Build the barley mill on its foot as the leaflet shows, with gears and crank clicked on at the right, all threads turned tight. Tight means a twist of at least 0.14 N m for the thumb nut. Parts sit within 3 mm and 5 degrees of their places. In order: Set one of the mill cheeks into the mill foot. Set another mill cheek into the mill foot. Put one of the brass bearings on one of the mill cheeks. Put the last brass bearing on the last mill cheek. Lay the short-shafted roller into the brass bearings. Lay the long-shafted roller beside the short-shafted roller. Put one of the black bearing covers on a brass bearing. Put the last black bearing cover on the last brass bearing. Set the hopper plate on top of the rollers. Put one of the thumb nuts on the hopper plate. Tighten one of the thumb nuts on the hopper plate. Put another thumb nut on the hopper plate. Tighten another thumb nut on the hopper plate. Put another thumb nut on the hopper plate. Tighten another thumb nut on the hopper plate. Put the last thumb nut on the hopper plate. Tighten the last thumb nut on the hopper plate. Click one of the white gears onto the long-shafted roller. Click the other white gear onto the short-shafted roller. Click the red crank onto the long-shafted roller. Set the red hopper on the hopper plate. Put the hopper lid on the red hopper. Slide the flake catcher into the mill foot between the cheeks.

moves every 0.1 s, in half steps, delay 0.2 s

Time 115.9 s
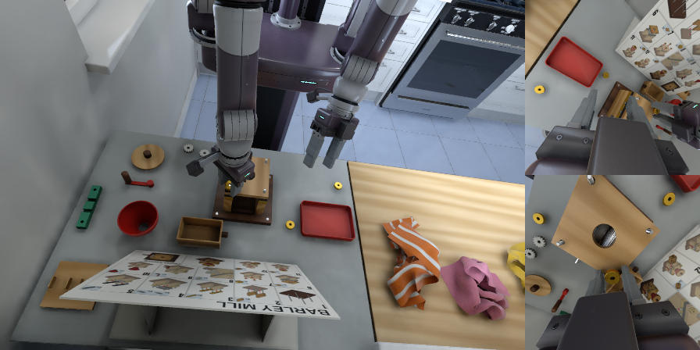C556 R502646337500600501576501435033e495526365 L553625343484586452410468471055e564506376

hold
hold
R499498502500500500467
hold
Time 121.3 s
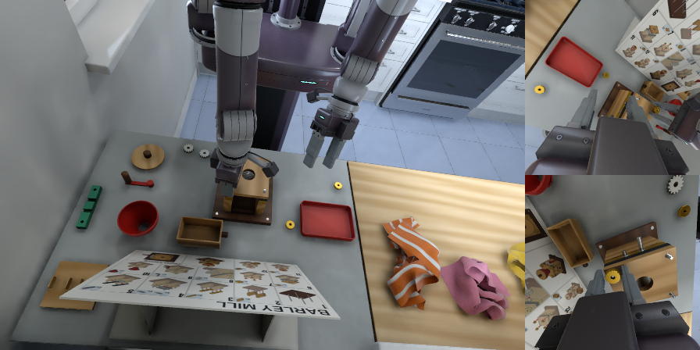C556 R502646337500600501512499599033e495526365 L553625343484586452410468471055e564506376

R499498502500392500500
R499500502500392500500
R499500502500392500500
R501498503500394500500
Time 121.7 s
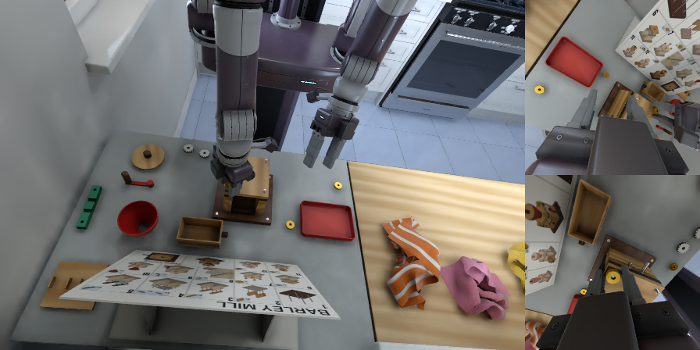C556 R502646337500600501438499578033e495526365 L553625343484586452410468471055e564506376

R501498503500394500500
R501498503500392500500
R499498502500392500500
R499498502500392500500
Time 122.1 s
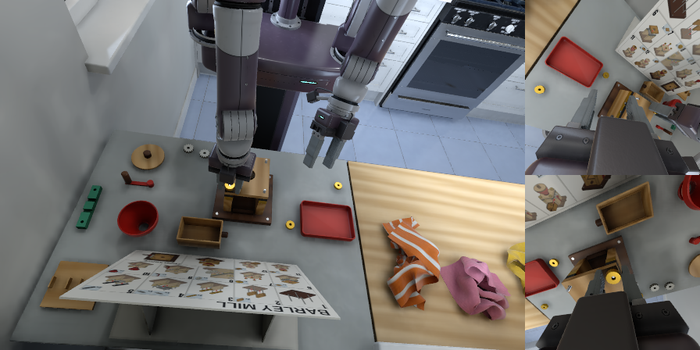C556 R502646337500600501401500512033e495526365 L553625343484586452410468471055e564506376

R499498502500392500500
R500498500500392500500
R500498500500392500500
R501500503500392500500
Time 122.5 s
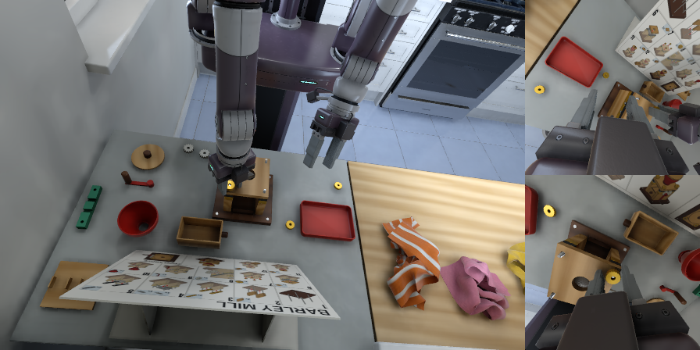C556 R502646337500600501421501438033e495526365 L553625343484586452410468471055e564506376

R501500503500394500500
R499498502500392500500
R499498502498392499500
R499498502498398499500
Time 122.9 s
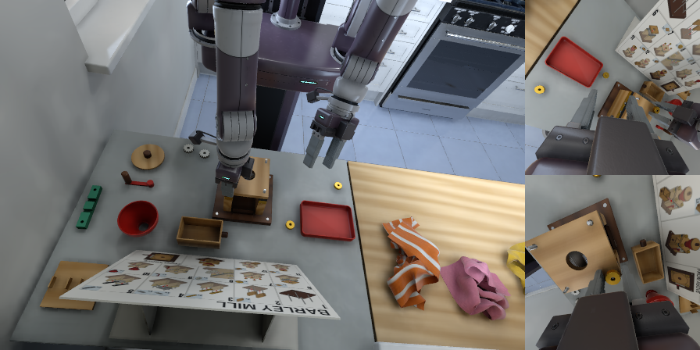C556 R502647337500600502488502401033e495526365 L553625343484586452410468471055e564506376

R499498502500436500500
R501498503500474500500
hold
R499498502500500500467
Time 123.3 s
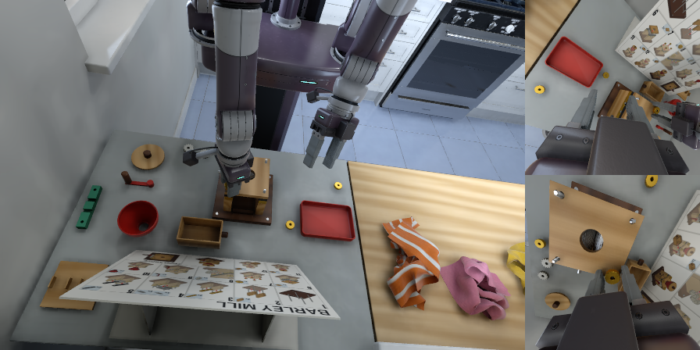C556 R502646337500600501544501410033e495526365 L553625343484586452410468471055e564506376

R499498502
hold
hold
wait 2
R500498500499546502500
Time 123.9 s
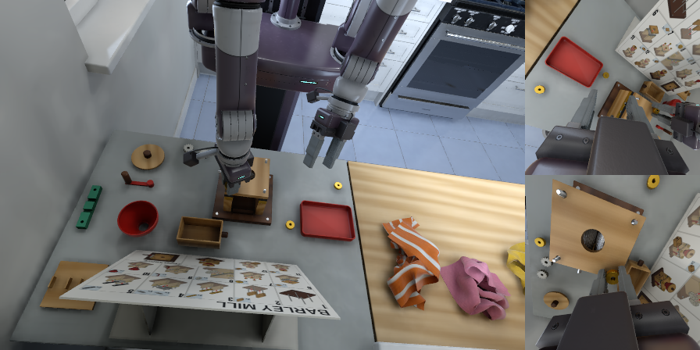C556 R502646337500600501545501411023e495526365 L553625343484586452410468471055e564506376

R500498500499590502500
R500498500500608500500
R500498500500612500500
R499498502500612500500
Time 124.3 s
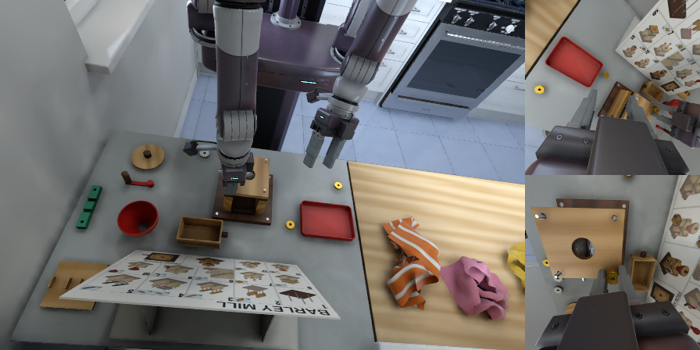C556 R502646337500600501506501400023e495526365 L553625343484586452410468471055e564506376

R501498503500612500500
R501498503500612500500
R501498503500612500500
R501498503500612500500
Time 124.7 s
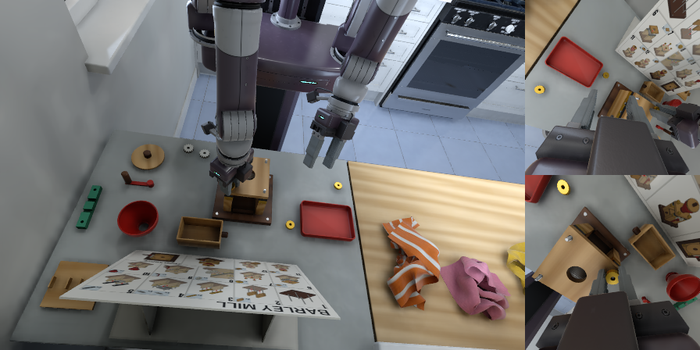C556 R502646337500600501432501427023e495526365 L553625343484586452410468471055e564506376

R501498503500612500500
R501498503500610500500
R503498504500610500500
R503498504500610500500
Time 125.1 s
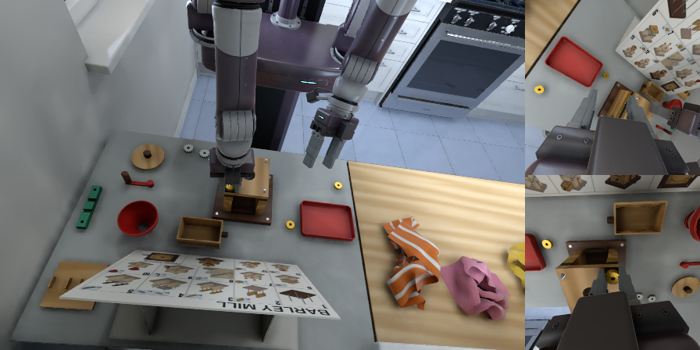C556 R502646337500600501400500499023e495526365 L553625343484586452410468471055e564506376

R503498504500612500500
R503498504500612500500
R503498504500610500500
R504498502500612500500
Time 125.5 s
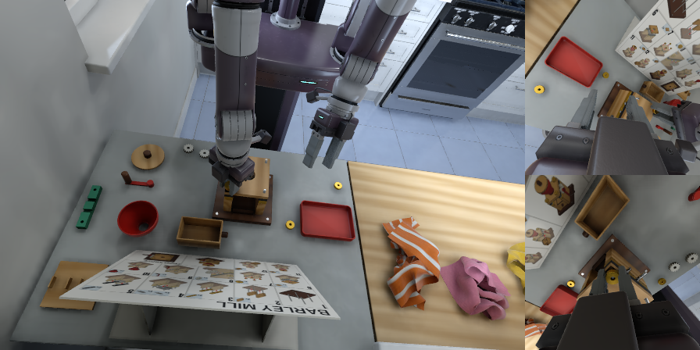C556 R502647337500600501430500571023e495526365 L553625343484586452410468471055e564506376

R504498502500614500500
R504498502500612500500
R502500501500608500500
R499500502500570500500
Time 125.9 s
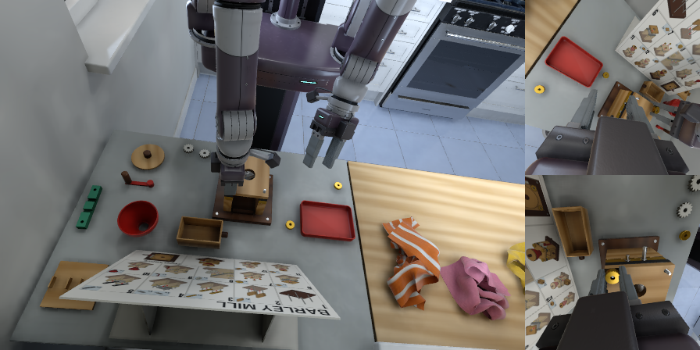C556 R502647337500600501502499600025e495526365 L553625343484586452410468471055e564506376

hold
hold
hold
R501498503500526500500
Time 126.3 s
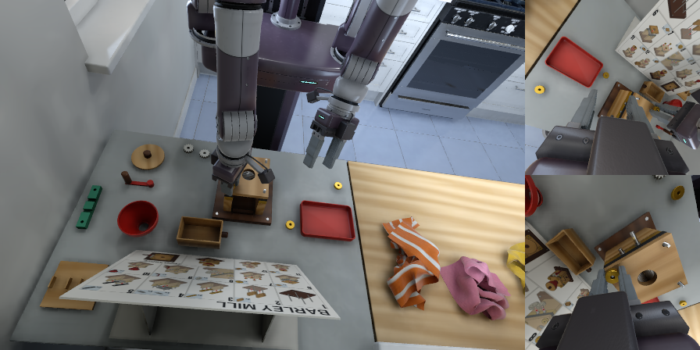C556 R502647337500600501542499591023e495526365 L553625343484586452410468471055e564506376

R499498502500548500500
R499498502500540500500
hold
R501498503
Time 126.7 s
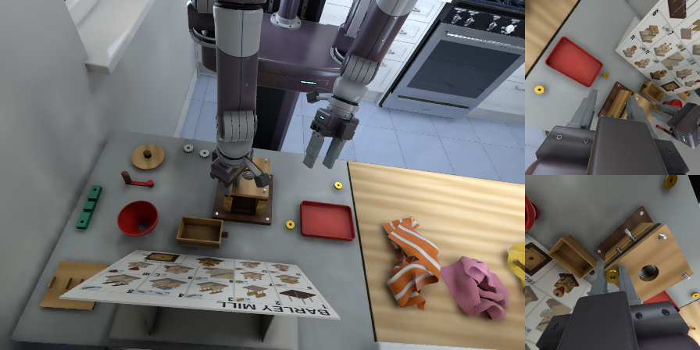C556 R502647337500600501558499581024e496526365 L553625343484586452410468471055e564506376

hold
R501498503500504500510
hold
hold
hold
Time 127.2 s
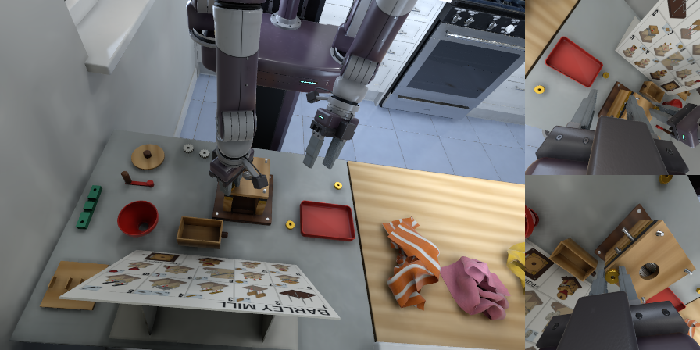C556 R502647337500600501561499579034e495526365 L553625343484586452410468471055e564506376

hold
hold
R496478503500504500500 L497508496505494503500
R487460507500508500500 L496518491509486505500e496514491
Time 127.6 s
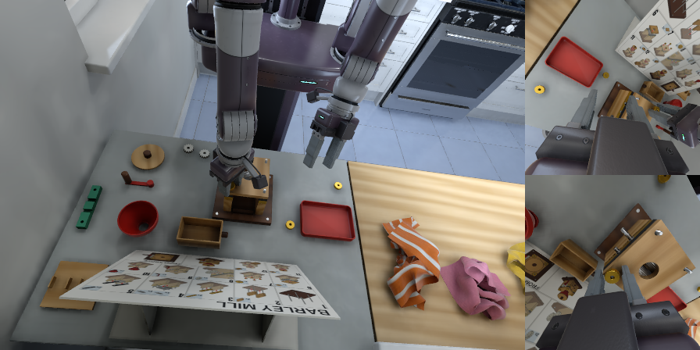C556 R502646337500600501562499578034e495526365 L553625343484586452410468471055e564506376

R459456519500518500500e492480516 L496528487512480506500e493522483
R428462531500526500500 L495534484516476508489
R410468535500532500500 L492536480518472509500
R404476539500534500500 L491538478518470509500
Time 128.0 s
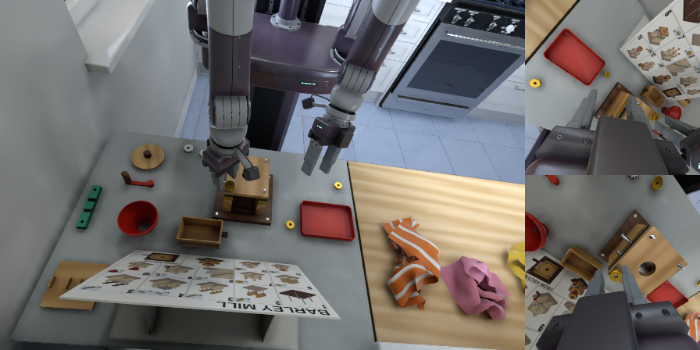C556 R497640339500600501569499572034e493521368 L553630340486589457415467459055e563509374

R404478539499534502500 L493538478517470506500
R404478539501534503500 L494538481517470506500
R405476542501534503500 L494538481517470506500
R403476541502534501500 L495538479518468505500
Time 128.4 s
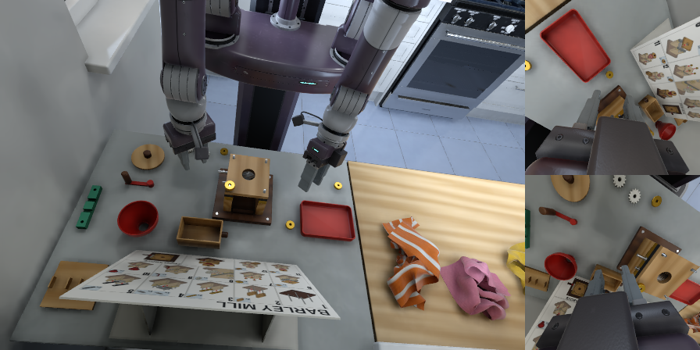C556 R477634346501600500584499554034e480514374 L551638335489594466428469438044e561515367

R405478542502534501500 L495538479516468504500
R407480538501534503500 L495538479516470504500
R419482535503530504500 L494540481516470504500
R434484529503524504500 L496540482515468501500
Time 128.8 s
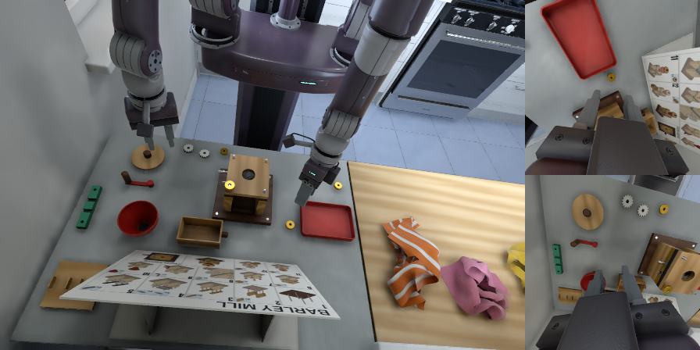C556 R457630354501600500595499531034e469510382 L550647331493597477446476419044e559522360

R448486523501518503500 L495540484515468501500
R462490517501514503500 L497542485513468500500
R479494510 L499544488513468500500
L498542490514468498500
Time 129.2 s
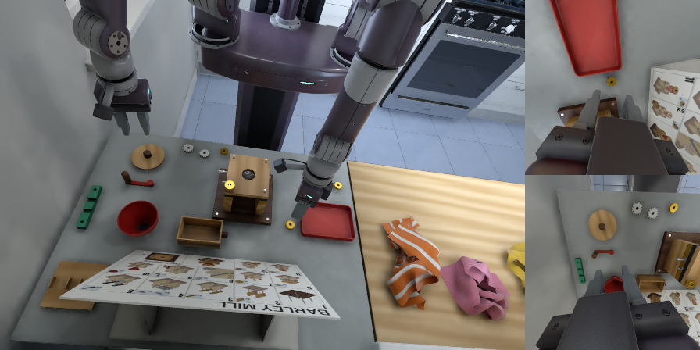C556 R444627359501600501599499515034e462508387 L548656327496599487466486407044e557531354

L498540495513472497500
R501498503500500500500 L501534498510476498500
L502524501507482499500
L502514501503490499500
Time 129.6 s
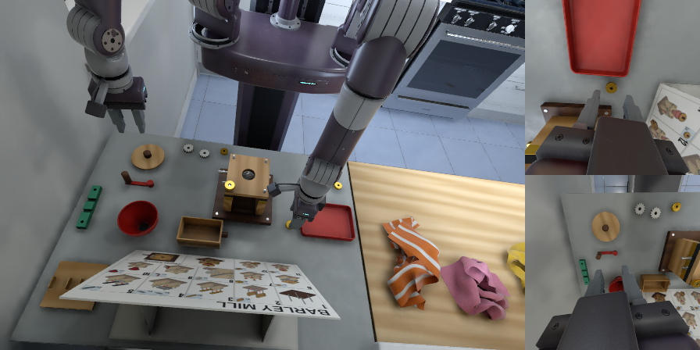C556 R443627359500600501599500513034e461508388 L548665325499600497487496401044e555541348

R504498502 L501506503501496498500
L501500503500498500500
hold
L502498501
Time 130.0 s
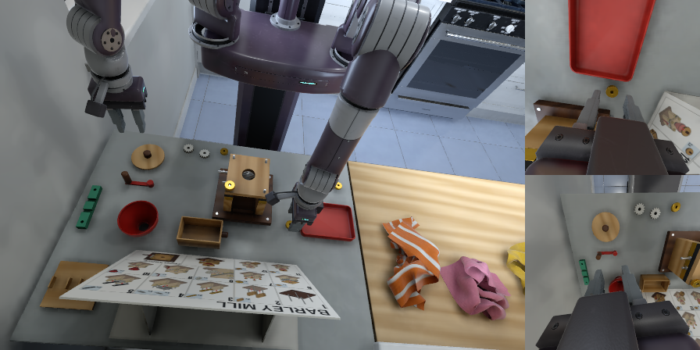C556 R443627360500600501599500513034e461508388 L548668325500600499494500400044e555545347

hold
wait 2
L501514503
L499528502
L499536502
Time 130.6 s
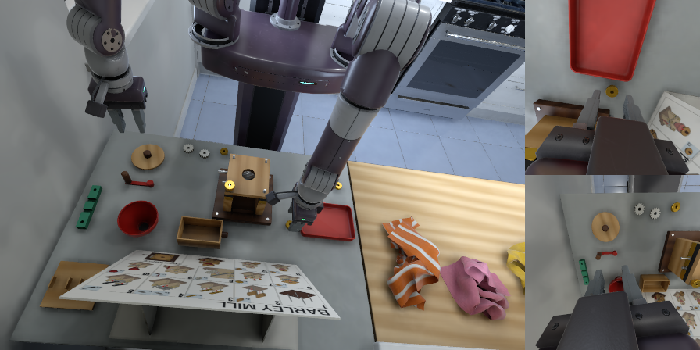C556 R443627360500600501599500513034e461508388 L548668325500600499495499400044e555545347

L501536503
L502528501
L502520501
L501510503
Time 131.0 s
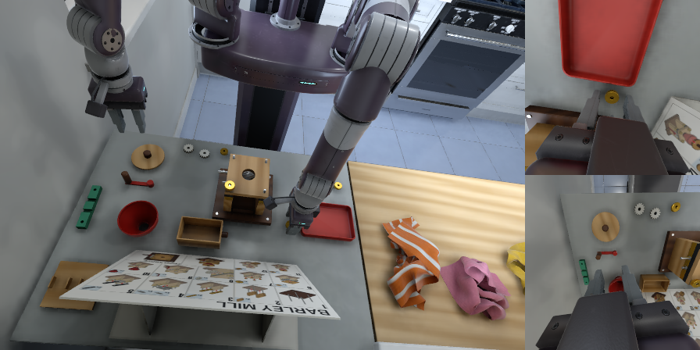C556 R443627359500600501599500513034e461508388 L547675325500600500495500400044e554551345

hold
hold
L502498501502500501460
L502498501502500501460
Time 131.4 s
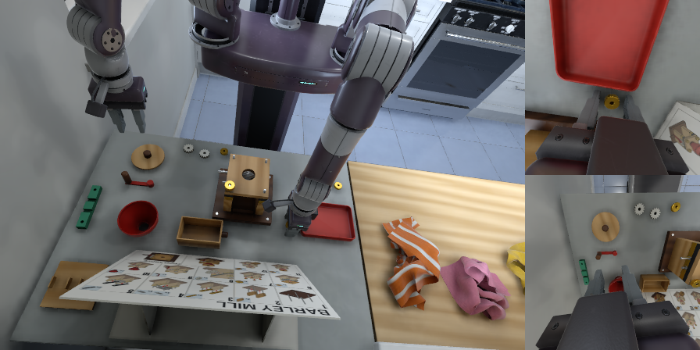C556 R443627360500600501599500513034e461508388 L547678325500600499495499400044e554554345

L502500501500500500460
hold
hold
hold
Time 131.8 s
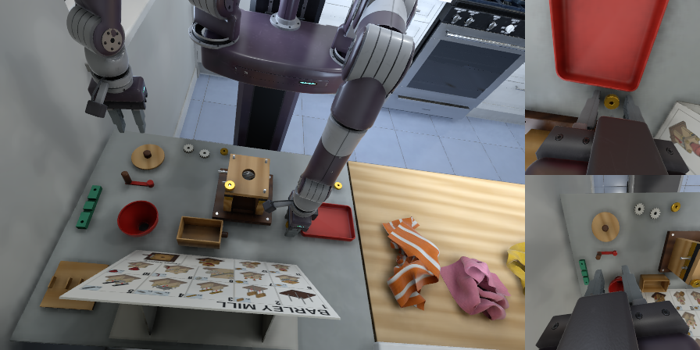C556 R443627360500600501599500513034e461508388 L547678325500600500495500400044e554554345

L502498501500500500471
L502498501
hold
hold
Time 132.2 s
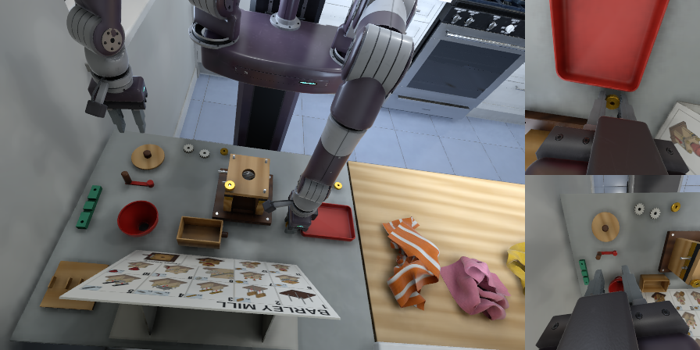C556 R443627360500600501599500513034e461508388 L547678325500600500495500400024e554554345

L501474503
L498448504499498502500
L495420506500494500500
L487402512500492500500
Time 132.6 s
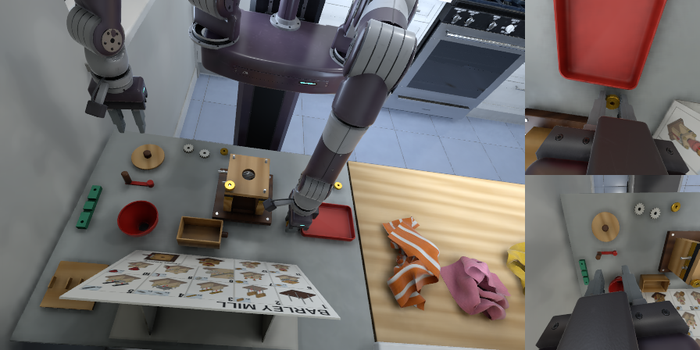C556 R443627359500600501599500513034e461508388 L547675325500600500495500400024e554553345

L476398521500490500500
L463402533500490500500
L450412542503490499500
L439424550503490499500
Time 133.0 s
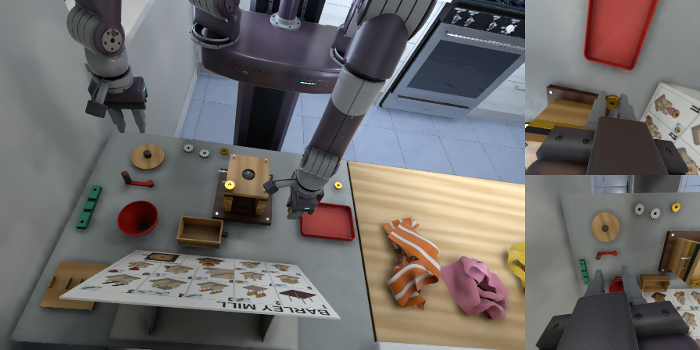C556 R443627360500600501599500513034e461508388 L544656328499600498501498400024e553536351

L431440557502490501500
L424450562502490501500
L421460563502490501500
L417466566502490501500
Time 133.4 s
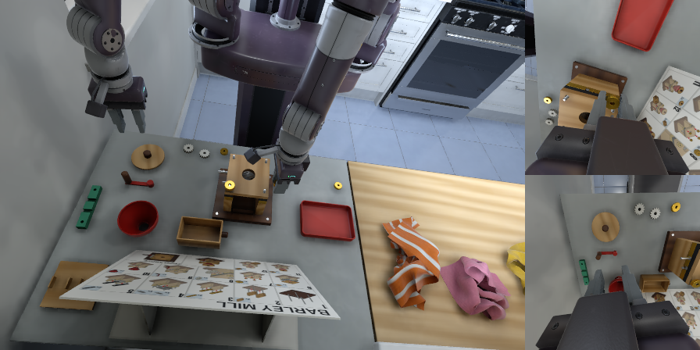C556 R443627360500600501599500513034e461508388 L530641338500600499508499400024e547522364

L417472566502490501500
L419478567502490501500
L430500559500492500500
L445524546499492502500
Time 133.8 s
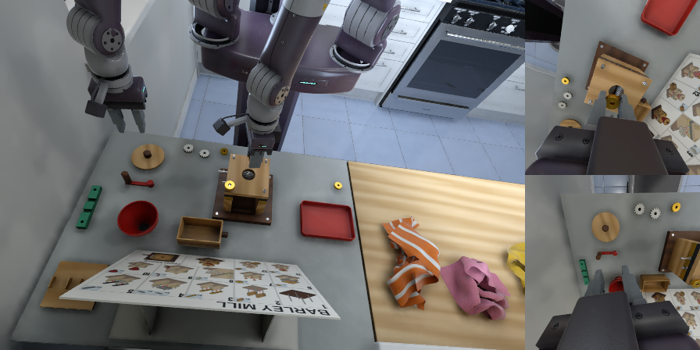C556 R443627360500600501599500513034e461508388 L513634351500600499516499401024e538517375

L468534528501494503500
L487530512
hold
L502506501
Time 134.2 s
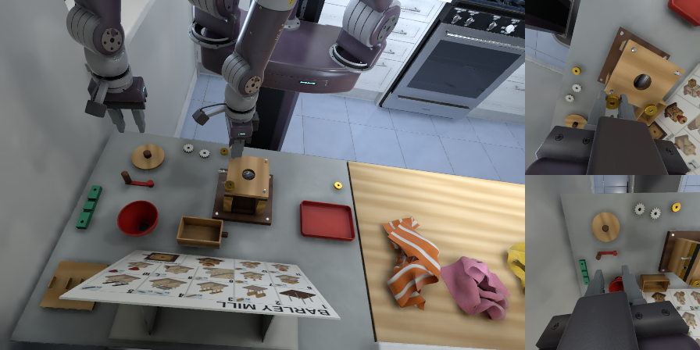C556 R442627360500600501599500513034e461508388 L503639359500600499520499402024e530520380

hold
hold
hold
hold
hold
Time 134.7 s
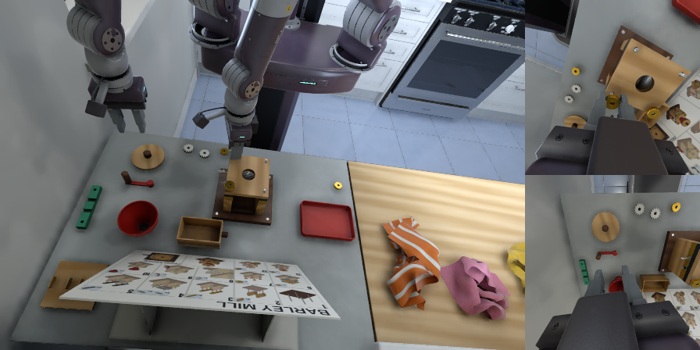C556 R443627360500600501599500513034e461508388 L503641359500600499520499402024e529522380

L501508503500498500500
L499518502
L499520502
L502518501
L502510501500500500500
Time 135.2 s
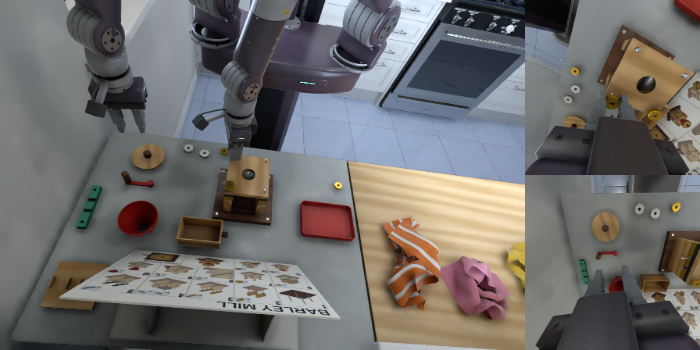C556 R443627360500600501599500513034e461508388 L502643359500600499521499402024e528523379

hold
hold
L502500501500544500500
L502500501500590500500
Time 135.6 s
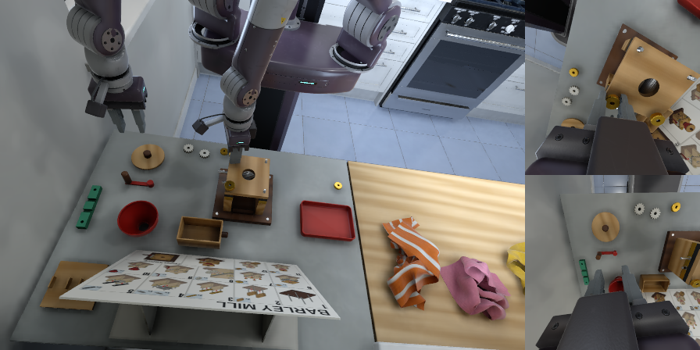C556 R443627360500600501599500513034e461508388 L502645359500600500521500402024e527525378

L502500501500610500500
L504500502500610500500
L503500504500608500500
L503500504500610500500
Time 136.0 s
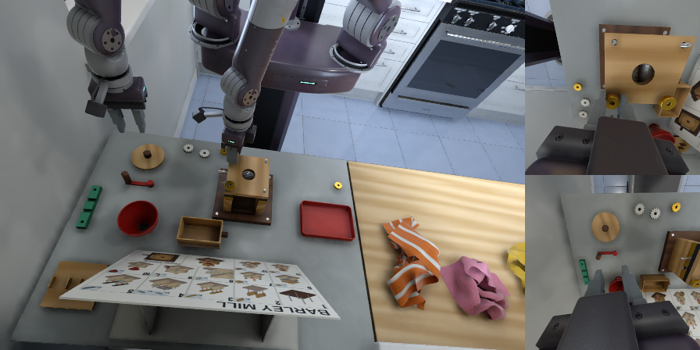C556 R443627360500600501599500513034e461508388 L502645359500600500470500405024e527526378

L503500504500612500500
L503500504501610498500
L503500504501610498500
L503500504500610500500
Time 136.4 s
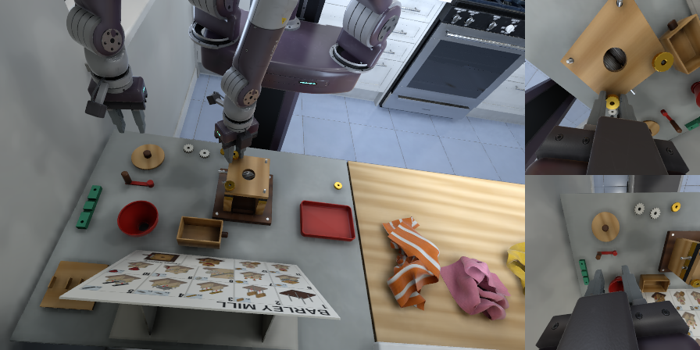C556 R443627359500600501599500513034e461508388 L502645359500600500411499454024e527525378

L503500504500610500500
L503500504500610500500
L503500504500610500500
L503498504500610500500
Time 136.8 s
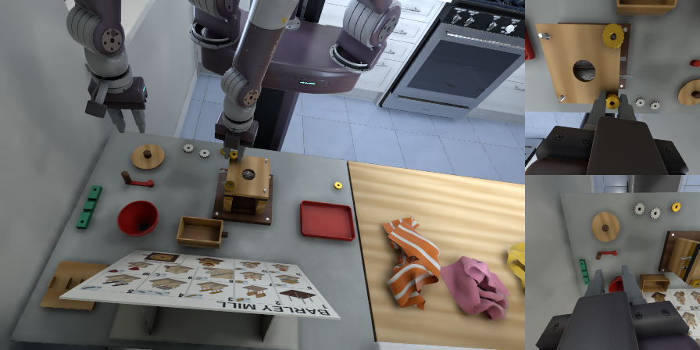C556 R443627359500600501599500513034e461508388 L502645359500600500405500532024e527526378

L503498504500610500500
L503500504500610500500
L503498504500610500500
L503498504500610500500
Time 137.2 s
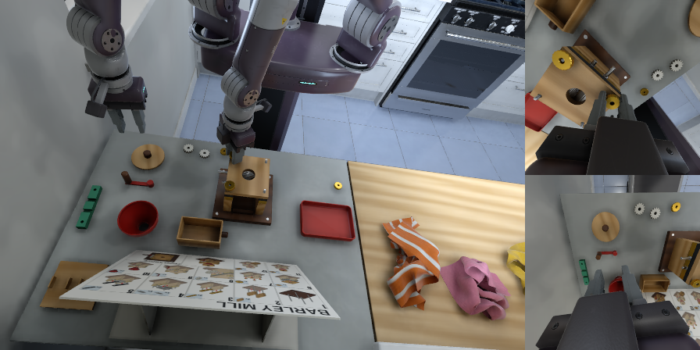C556 R443627359500600501599500513034e461508388 L502645359500600500457500590024e527526378

L503498504500610500500
L503498504500608500500
L503498504500610500500
L503498504500608500500
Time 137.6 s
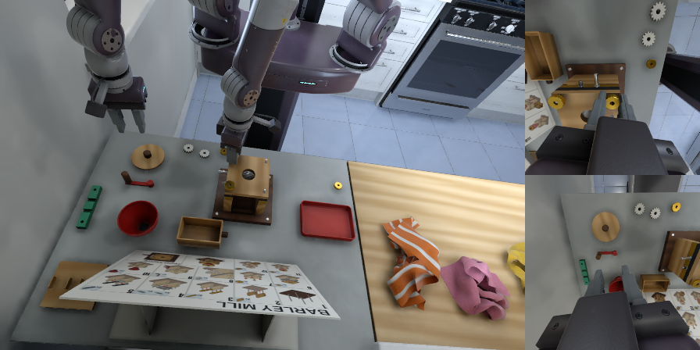C556 R443627359500600501599500513034e461508388 L502645359500600500535500594024e527526378

L503498504500608500500
L503498504500610500500
L503498504500610500500
L503498504500610500500
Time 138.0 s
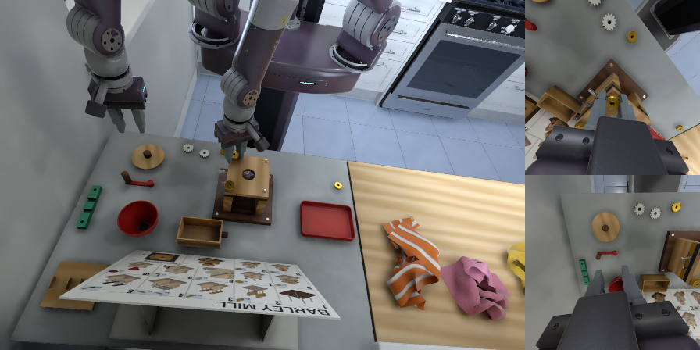C556 R443627360500600501599500513034e461508388 L502645359500600500591500541024e527526378

L503498504500610500500
L503498504500602500500
L503498504500568500500
hold
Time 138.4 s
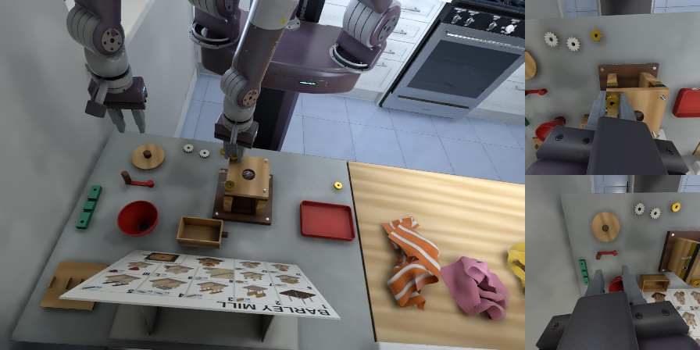C556 R443627360500600501599500513034e461508388 L502646359500600500593500464024e527526379

L503498504500504500500
hold
L503498504500500500510
L503498504500500500509
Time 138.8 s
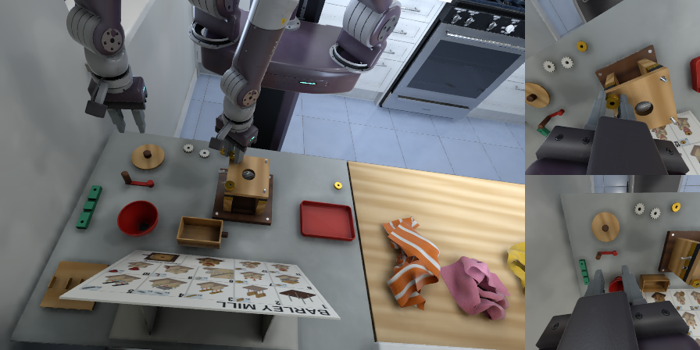C556 R443627360500600501599500513034e461508388 L502646359500600500578500437024e527526379

hold
hold
L502500501500492500500
L502498501500456500500
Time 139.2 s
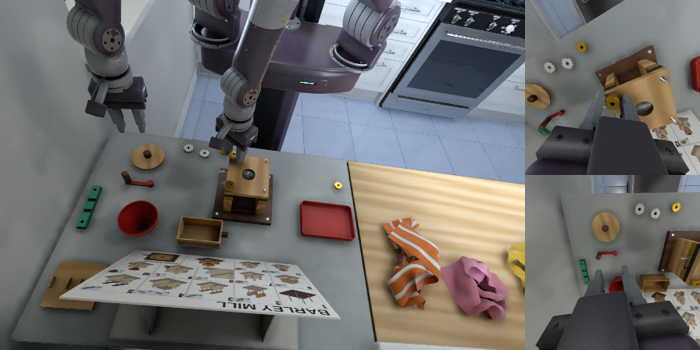C556 R443627360500600501599500513034e461508388 L502645359500600500578500437033e527526379

L502498501500416500500
L504498502500394500500
L504498502500390500500
L501498503498392499500
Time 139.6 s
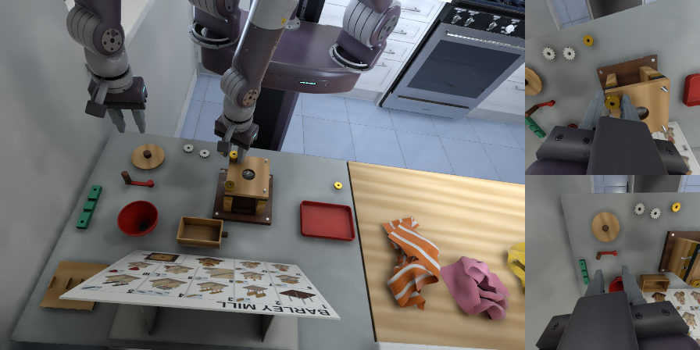C556 R443627360500600501599500513034e461508388 L502645359500600500593500463033e527526379

L501498503498394499500
L501498503500392500500
Re502500501 L502498501499392502500e496496496
L502498501499392502500
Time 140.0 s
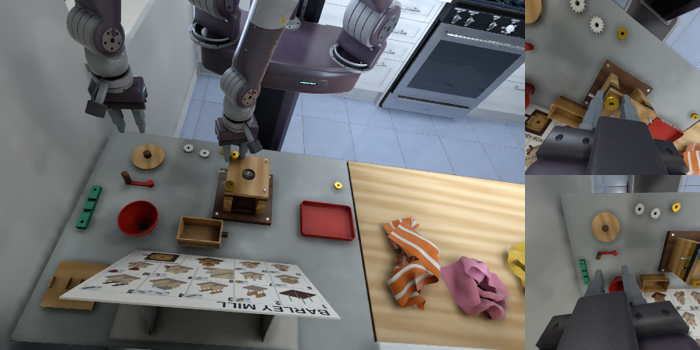C556 R443627360500600501599500513034e461508388 L503646359501600500592499540033e527526379

L502500501500392500500
L502498501500390500500
L502498501500392500500
L501498503500392500500
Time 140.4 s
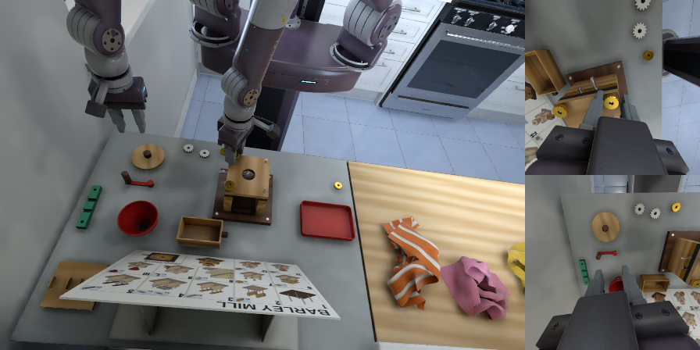C556 R443627360500600501599500513034e461508388 L502646359500600500536500593033e527526378

L501498503500392500500
L502498501500394500500
L502498501500392500500
L504498502500392500500
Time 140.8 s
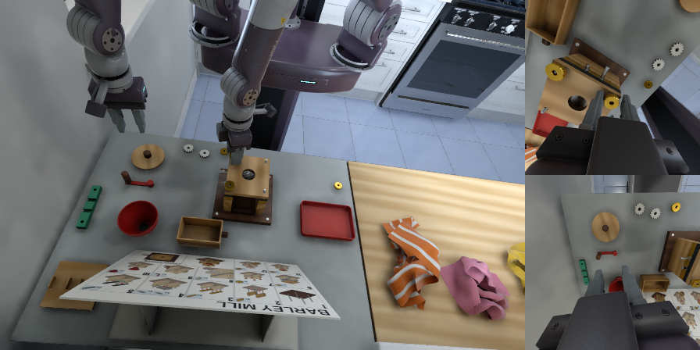C556 R443627360500600501599500513034e461508388 L502645359500600500460500591033e527526378

L503498504500392500500
L503498504500392500500
L502498501500390500500
L502498501498392499500
